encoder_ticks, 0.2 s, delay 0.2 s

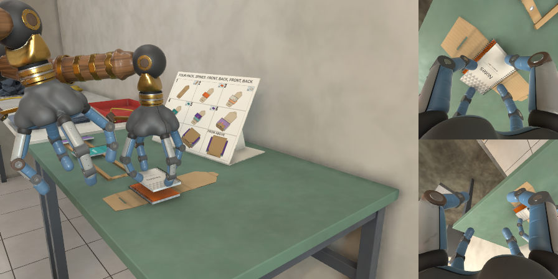R joints 73 47 -128 125 23 -82 30, 458 -140 942, 24 7 -97, 77 59 23, 118, tips 0 -69 179, 68 0 179, 0 68 179, -68 0 179. L joints -65 15 57 87 -13 -95 -46, 583 61 856, 0 0 -100, -59 81 0, 106, tips 0 62 179, 46 0 176, 0 -63 179, -45 0 176. Torso joints 590. Base. Camera 705 -793 1184, 2 96 -27, 100 -3 -1
2881,2580,589,3467,2314,1114,2391,118,0,-69,179,68,0,179,0,68,179,-68,0,179,1306,2222,2696,3038,1901,966,1522,106,0,62,179,46,0,176,0,-63,179,-45,0,176,590,0,0,2048

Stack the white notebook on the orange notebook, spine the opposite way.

2881,2580,589,3467,2315,1114,2391,118,0,-69,179,69,0,179,0,69,179,-69,0,179,1312,2222,2694,3018,1902,985,1523,92,0,50,177,46,0,176,0,-47,176,-45,0,176,590,0,0,2048
